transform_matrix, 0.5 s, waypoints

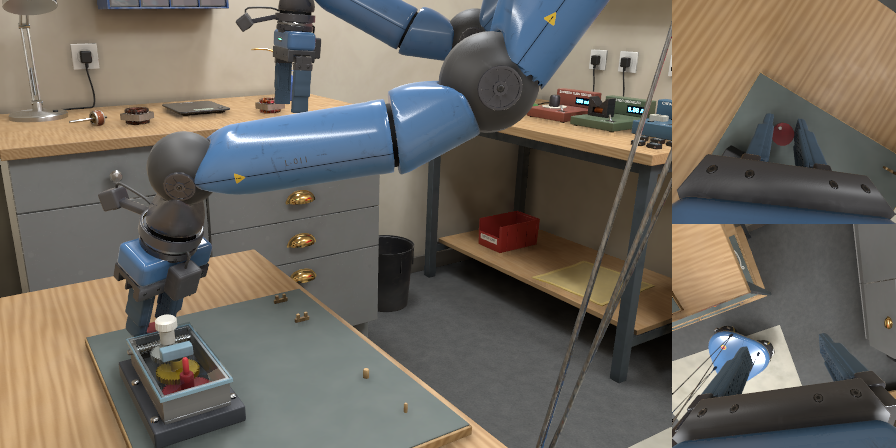R 619 -196 240, 8 2 -100, 56 -83 3, 94. L 651 298 40, 36 -18 -91, -45 -89 0, 31. Base. Camera 267 942 400, 22 -92 -31, -97 -23 -1
right matrix: 0.823 0.562 0.078 0.619 0.562 -0.827 0.022 -0.196 0.077 0.026 -0.997 0.240; gripper: 0.094
left matrix: 0.814 -0.453 0.363 0.651 -0.415 -0.891 -0.182 0.298 0.406 -0.002 -0.914 0.040; gripper: 0.031
base: 0.000 0.000 0.000

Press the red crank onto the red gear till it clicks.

right matrix: 0.823 0.562 0.078 0.619 0.562 -0.827 0.021 -0.196 0.076 0.026 -0.997 0.240
left matrix: 0.815 -0.453 0.362 0.650 -0.415 -0.891 -0.183 0.299 0.405 -0.001 -0.914 0.044; gripper: 0.000
